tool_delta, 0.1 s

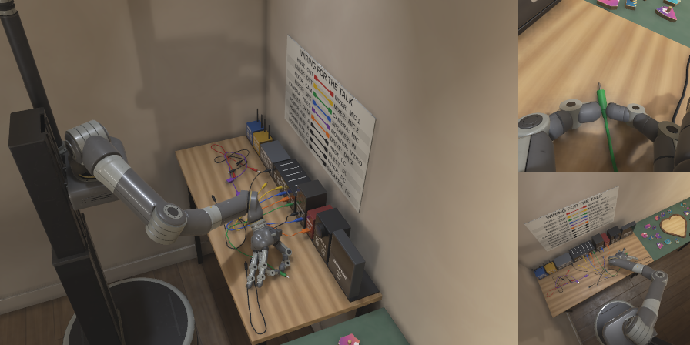R 66 1372 1083, 41 68 -61, -74 -14 -66, 5, tips 0 -15 158, 30 120 161, 0 13 161, -30 124 157. Base. Camera 1382, -1 64 77, 100 1 0

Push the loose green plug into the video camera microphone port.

R498500502501500501495t500508495i500501499m500485491r500497502 B500500500
